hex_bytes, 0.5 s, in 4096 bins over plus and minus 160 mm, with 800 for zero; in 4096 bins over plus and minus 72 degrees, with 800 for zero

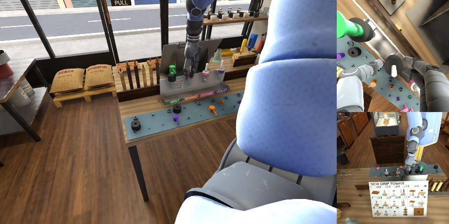R 123 411 811, 0 100 3, 44 -3 90, 52, tips 0 -38 176, 15 36 178, -15 37 178. Base. Camera 1373, 0 66 75, 100 0 0

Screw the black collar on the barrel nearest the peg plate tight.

7FD7FA7FC8027FE814BB78008418018007B98018007B2801800800800
